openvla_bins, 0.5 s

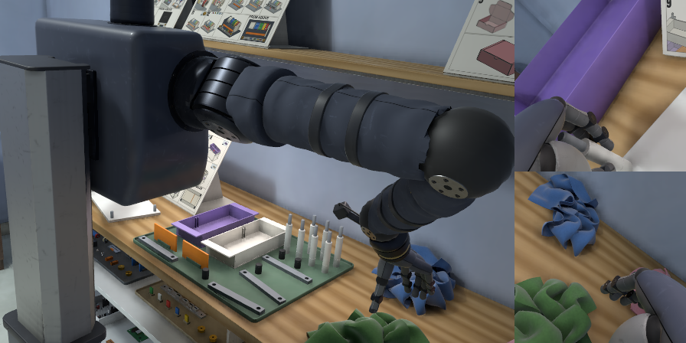R 263 244 928, -8 95 31, 78 -14 61, 96, tips 15 -12 123, 21 106 124, 4 106 125, -13 107 122, -28 104 102. L -582 17 1679, -11 92 37, 27 38 -88, 10, tips 15 -35 124, 24 -60 125, 6 -60 124, -10 -43 56, -22 -42 51. Base. Camera 653, 8 -95 -31

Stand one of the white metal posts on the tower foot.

128 128 128 128 128 128 255 128 128 128 128 128 128 128 128 128 128 128 128 128 128 128 128 128 128 128 128 128 70 128 139 129 128 119 129 128 119 129 128 128 131 128 128 130 128 128 128
